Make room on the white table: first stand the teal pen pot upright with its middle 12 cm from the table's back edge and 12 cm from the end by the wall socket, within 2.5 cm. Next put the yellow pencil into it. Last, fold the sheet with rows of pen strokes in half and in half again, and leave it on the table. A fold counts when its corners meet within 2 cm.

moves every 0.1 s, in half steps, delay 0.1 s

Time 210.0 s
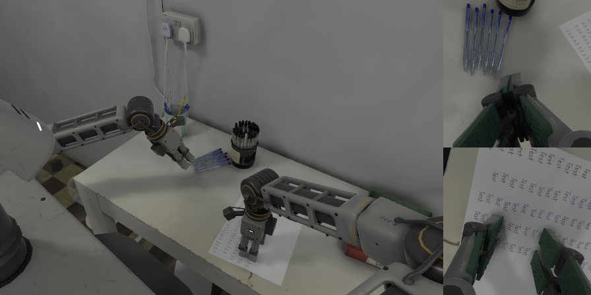C539 R527687379500600500544500590049e574582302 L480666445550585515572470437000e357640410

R415506475498510501500
R415506494498510501500
R417506510500508500500
R424506518500506500500
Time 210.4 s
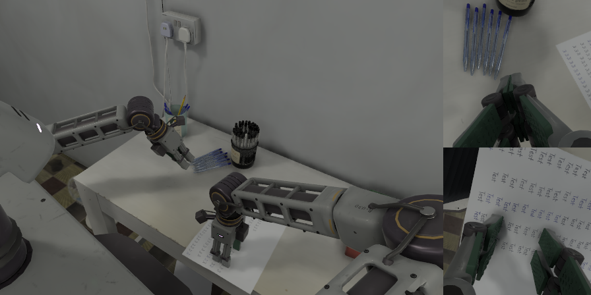C539 R509687376500600500551500586049e570580308 L480666445550585515572470437000e357640410

R442506517
R463504509500502500500 L501498498
R480496502 L506498498496500499500
R493486496502502499500 L513500500489502497500
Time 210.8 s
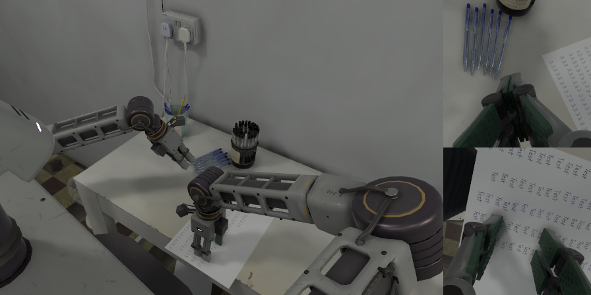C539 R498687379500600500553500585049e564582317 L480667445550585515572469437000e357640410

R495472491509500495500e496472495 L520502504479504494500
R493462483514500492500 L527504507471504492500
R488468474521500486500 L529504508468506491500
R486478467526500482503 L532506509466506491500
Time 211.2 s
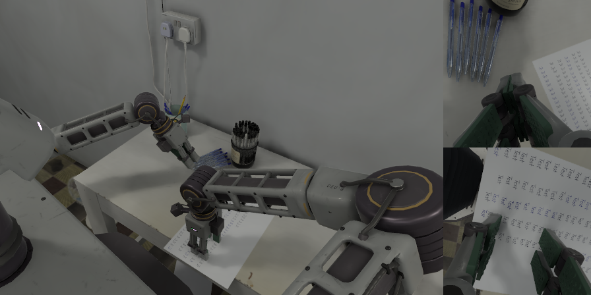C539 R497681377505600508554491584049e563576316 L485668447554584498568455442000e362644411

R483482463530500481500 L534506511466506489500
R483484463532500482506 L534506509466506489500
R483484463532500480500 L533508507466504491500
R483484465530500481500 L535508504471504492500
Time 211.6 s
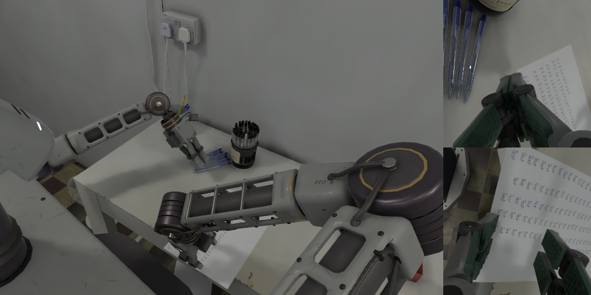C539 R493678369519593530550464579056e558567316 L492670449560576473561435454000e373649413

R484494467530500481500 L540512494479504494500
R488506472530500481500e448504549 L545516483487502498500
R492524479528500481500e440520559 L546520472
R497536488525500484500 L543518470
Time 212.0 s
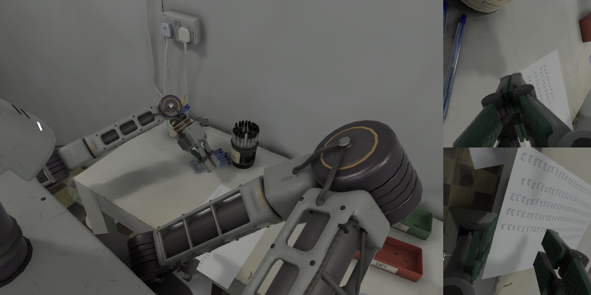C539 R490678363532580551543440568056e549565324 L502674448561568460558427463000e385653413

R498532492517502489500 L532514476
R499522496510500493500 L520508484
R499510498505500496500 L510502491
L503498495499500498500
